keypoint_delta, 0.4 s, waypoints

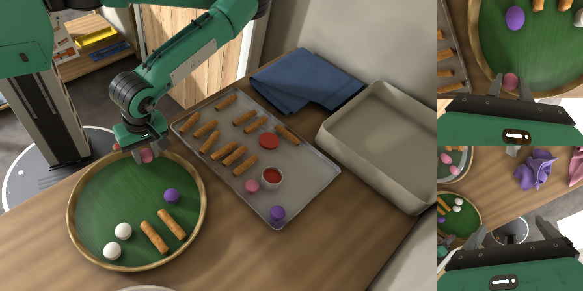R -444 424 163, 0 100 0, -92 0 -38, 110. L -139 639 449, 0 100 1, -86 0 -51, 34. Base. Camera 1475, 5 79 61, 100 -6 0

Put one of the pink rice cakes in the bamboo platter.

R500500500500499500500500500 L449511454501499498493501494 B500500500
